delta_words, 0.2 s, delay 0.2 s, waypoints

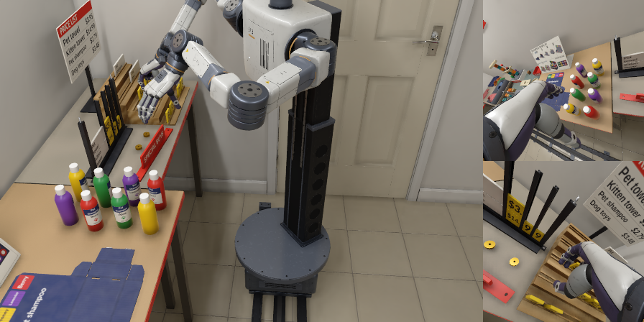R -405 901 1691, -1 100 -1, -100 -1 9, 35, tips 15 21 124, 23 72 125, 6 72 125, -10 40 66, -21 39 59. L -266 707 1180, 0 100 0, 86 0 52, 96, tips 15 12 123, 21 -106 124, 4 -106 125, -13 -107 122, -28 -104 102. Base. Camera 1855, -1 61 79, 100 2 0

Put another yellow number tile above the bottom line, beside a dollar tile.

R right 50 down 60 away 60 tipnear 1 tipleft 1 open 1t500499500i500500500m500500500r500500499l500501500 L down 1 away 1 B500500500
